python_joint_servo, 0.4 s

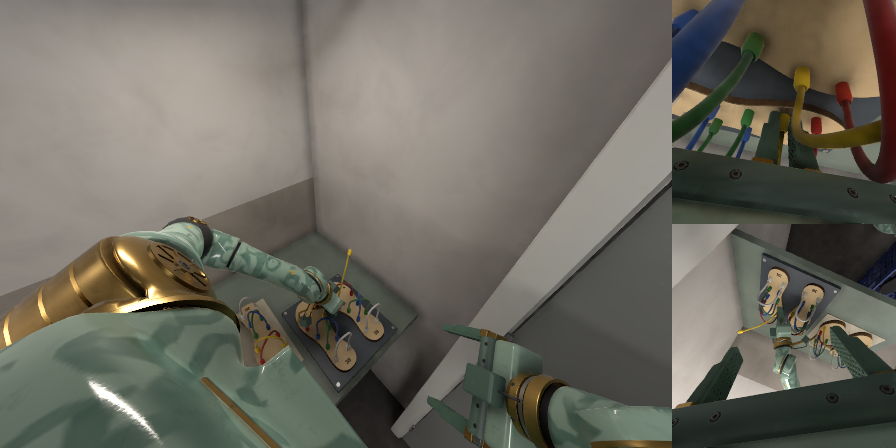R joints 75 32 -90 134 71 -68 7, 309 36 306, 18 63 -76, -83 -32 -46, 100. L joints 25 64 -69 104 35 -49 77, 374 353 40, 44 -1 -90, 0 100 -1, 11. Torso joints 462. Base. Head 46 39. Camera 89 61 707, 54 56 -63, 72 -70 0
right.servo_j([1.310, 0.554, -1.574, 2.335, 1.236, -1.188, 0.119])
right.gripper.move(0.100)
left.servo_j([0.432, 1.123, -1.213, 1.822, 0.612, -0.860, 1.352])
left.gripper.move(0.011)
torso.move(0.462)
base.move(0.000, 0.000, 0.000)
head.move(0.799, 0.682)

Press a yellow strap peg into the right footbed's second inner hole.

right.servo_j([1.312, 0.550, -1.573, 2.328, 1.241, -1.186, 0.114])
left.servo_j([0.431, 1.095, -1.221, 1.770, 0.611, -0.830, 1.327])
left.gripper.move(0.000)
